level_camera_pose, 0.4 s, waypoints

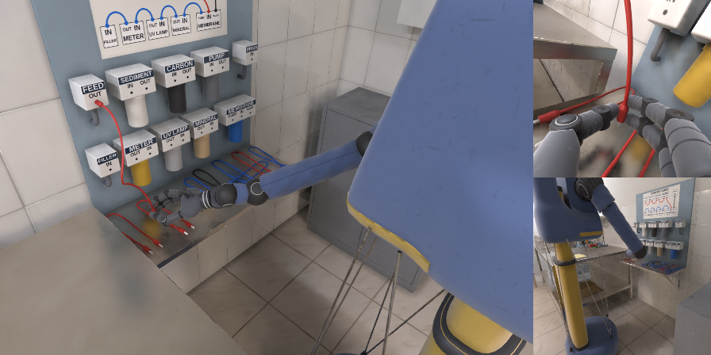R -342 809 932, -94 35 6, -3 -27 96, 8, tips 0 -15 176, 15 16 178, -15 15 178. Base. Camera 1644, 3 57 82, 100 -4 0
R414702483406535506497473596008t500500500i500500500m500500500 B500500500

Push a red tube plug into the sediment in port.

R414702483406535506497473596000t500510496i500493497m500490496
